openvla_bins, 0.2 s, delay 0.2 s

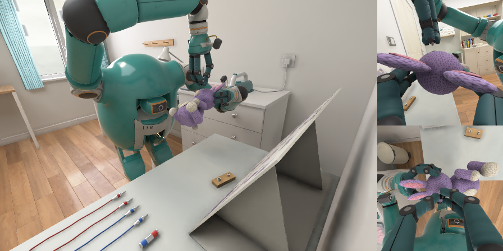R 52 -159 632, 14 86 49, -69 44 -58, 2, tips 0 -9 146, 12 8 147, -12 12 147. L 66 -100 680, -73 20 -66, -67 -4 74, 81, tips 0 49 145, 12 -49 147, -12 -49 146. Base. Camera 380, -5 -91 -40

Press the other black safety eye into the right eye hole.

129 131 130 129 128 128 0 128 128 128 128 128 128 128 128 128 128 128 128 128 128 128 133 128 128 128 128 128 128 128 128 128 128 128 128
